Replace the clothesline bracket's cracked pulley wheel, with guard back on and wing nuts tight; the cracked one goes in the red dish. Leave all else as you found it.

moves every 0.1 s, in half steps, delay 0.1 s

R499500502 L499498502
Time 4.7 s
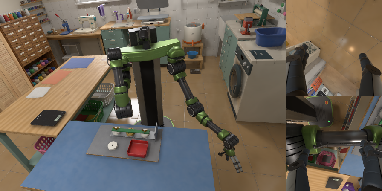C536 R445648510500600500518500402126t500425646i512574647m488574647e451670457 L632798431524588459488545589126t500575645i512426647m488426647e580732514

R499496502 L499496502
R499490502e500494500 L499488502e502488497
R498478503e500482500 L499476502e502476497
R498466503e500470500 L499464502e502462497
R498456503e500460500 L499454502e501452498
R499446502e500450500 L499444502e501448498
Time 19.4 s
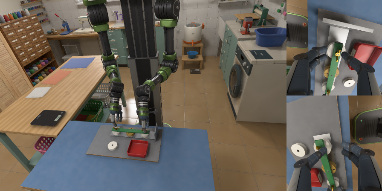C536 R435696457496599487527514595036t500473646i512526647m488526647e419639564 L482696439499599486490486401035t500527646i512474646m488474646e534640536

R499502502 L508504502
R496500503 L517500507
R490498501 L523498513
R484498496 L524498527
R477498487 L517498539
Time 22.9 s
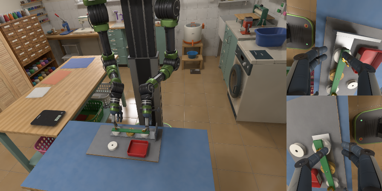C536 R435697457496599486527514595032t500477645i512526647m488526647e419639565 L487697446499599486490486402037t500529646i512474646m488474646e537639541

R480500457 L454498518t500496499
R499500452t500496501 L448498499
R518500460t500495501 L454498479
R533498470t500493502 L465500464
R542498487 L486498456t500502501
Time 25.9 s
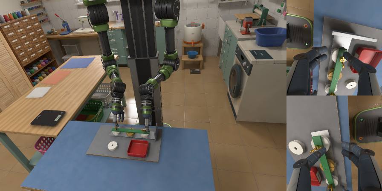C536 R437696457496599486527514595037t500472646i512526647m488526647e419639564 L487696444498599486490486402040t500532646i512474646m488474646e537639540

R459500471 L462500532t500495499
R475500459 L452498517t500494499
R496498454t500498500 L450498495
R514498458t500496500 L455498475t500496499
R531498469 L471500461
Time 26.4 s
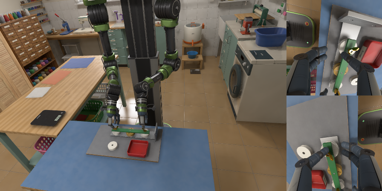C536 R432697452496599487527514595031t500478645i512526647m488526647e421639560 L480696449499599486490486402034t500526645i512474646m488474646e538639540

R540498481t500495501 L489498453t500501500
R545498497t500495501 L513498457t500503501
R545498514 L530498466t500504501
R538498530 L540498481t500505501
R527498542t500501500 L546498496t500505501
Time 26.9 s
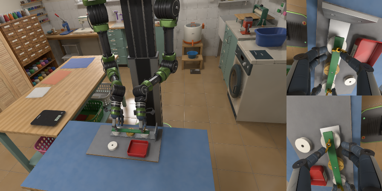C536 R439696449496599486527514595039t500470646i512526647m488526647e421640555 L479696439498599486490486401032t500524645i512474646m488474646e533640534

R505498549t500502500 L545498514t500505501
R485498549t500504500 L540500527
R466498536t500505500 L525500541
R456500521t500506499 L510500549t500499499
R452500501t500505499 L487498548t500497499
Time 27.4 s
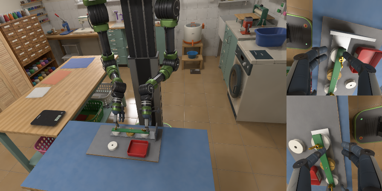C536 R438696457496599486527514595038t500471646i512526647m488526647e419639563 L487696443498599486490486401039t500530646i512474646m488474646e536639540

R453500481t500503499 L470498538
R467500465 L455498519t500498500
R484500455t500499500 L451500502
R506500456t500497501 L453500481
R523498462 L466500467
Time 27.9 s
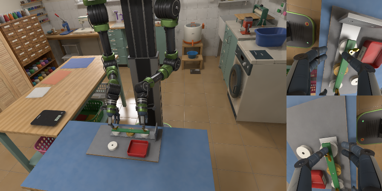C536 R431696452496599487527514595033t500476645i512526647m488526647e421639561 L479696448499599486490486402036t500527645i512474646m488474646e538639540

R535498478 L487500458
R543496492t500498500 L506498456
R541498509t500499500 L524498465
R535498519 L532498479
R522500526 L532498492
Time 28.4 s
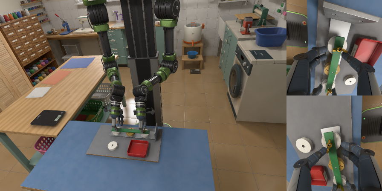C536 R439696448496599486527514595036t500473646i512526647m488526647e421640555 L479696440499599487490486401036t500527645i512474646m488474646e533640534

R511498525 L524498502
R501496510509502496500 L506496506507502499500
R496496491517504494500 L488496505517502498500
R492494477525506491500 L477494501525502496500
R492494473527508492500 L473494499528502495500
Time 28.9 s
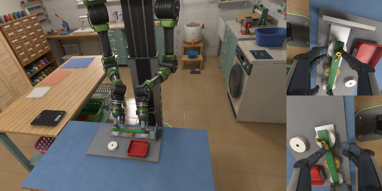C536 R441696450498600492529508595036t500473646i512526647m488526647e421640555 L481696440499600492489492401036t500527645i512474646m488474646e533640534

R494494478522506494500 L478494499524502497500
R496494486516504495500 L484494500517502498500
R498496495
L497496505504500500500
hold
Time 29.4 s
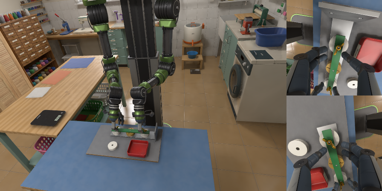C536 R439695447502600506532493595036t500473646i512526647m488526647e424639544 L477695439501600506488506401036t500527645i512474646m488474646e527640526

hold
L500500500
hold
hold
R500498504500496500500t500505500i500495500m500495500 L498498499500488500500t500495500i500504500m500504500
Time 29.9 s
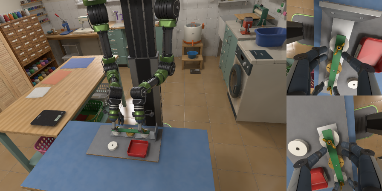C536 R439695446502600506532493594036t500473646i512526647m488526647e424639544 L477695440501600507488507401036t500527645i512474646m488474646e527639525

R500498504500492500500 L497498498500476500500
R500498504500492500500t500505500i500495500m500495500 L496500495500468500500t500495500i500504500m500504500
Rt500505500i500495500m500495500 L496500495498468499500t500495500i500504500m500504500
Rt500505500i500495500m500495500 L497500496498476499500t500495500i500504500m500504500
Rt500505500i500495500m500495500 Lt500495500i500504500m500504500
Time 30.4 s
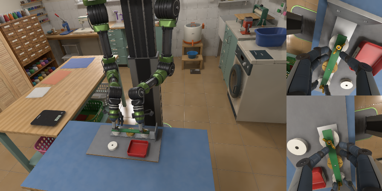C536 R439695447502600506528493596023t500479646i512520647m488520647e424639544 L476695439500600507506507400025t500521645i512479646m488479646e525639523

Rt500505500i500495500m500495500 L499498502500496500500t500495500i500504500m500504500
Rt500505500i500495500m500495500 L501498503t500495500i500504500m500504500
Rt500505500i500495500m500495500 Lt500495500i500504500m500504500
Rt500505500i500495500m500495500 Lt500495500i500504500m500504500
Rt500505500i500495500m500495500 Lt500495500i500504500m500504500
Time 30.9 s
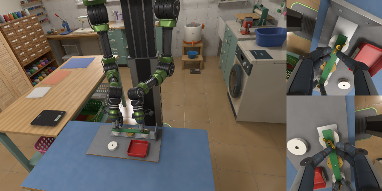C536 R439695447502600506528493596009t500487646i512513647m488513647e424639545 L476695438499600507509507401012t500513645i512485646m488485646e525639523

Rt500505500i500494500m500494500 Lt500495500i500504500m500504500
Rt500505500i500494500m500494500 Lt500495500i500504500m500504500
Rt500503500i500497500m500497500 Lt500495500i500504500m500504500
Rt500504498i500497498m500497498 Li500504500m500504500
Rt500507496i500494497m500495497 Li500505500m500504500
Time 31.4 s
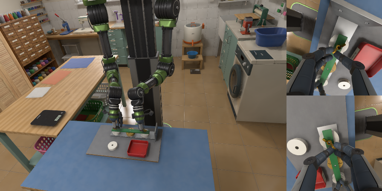C536 R439695447502600507528493596000t500492646i512507647m488506647e424639544 L476695438499600507509507401000t500507646i512490646m488490646e525639523

Rt500509495i500492496m500494497 Lt500500499i500499500m500505500
R499498502 L501498503t500498499i500501499m500500499
R499496502502498505500t500507497 L501496503501500494500t500494498i500503499m500502499
R502494501504498509500 L501492503501500489500t500491497i500507498m500503498
R502490501 L499488502t500490496i500508497m500505498
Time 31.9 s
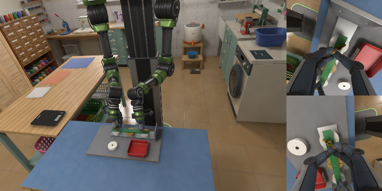C536 R439695447501600507528493596000t500495644i512507646m488503645e424639544 L476695439500600507509507401000t500505645i512490647m488493646e525639523

R501486503502500505500 L499486502t500492496i500509496
R497476505 L499484502t500492496i500509496m500505498
R488472509500502500500 L503484499500502500500
R462476523499504497500 L510488487500504500500i500509496
R437490536498506495500 L521492466499506502500
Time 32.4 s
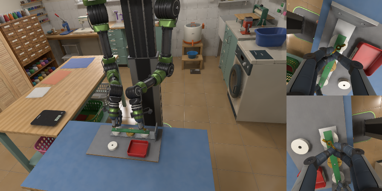C536 R439691447497600508528493596000t500495644i512507646m488503645e425639544 L476692438504600507509507401000t500503645i512491647m488495645e524639522

R418522544497506494500 L539494434500512504500
R417554546497508494500 L552496410499518506500
R439568535 L556498403499518506500
R465562522 L551504416499516506500
R486544508 L535518446
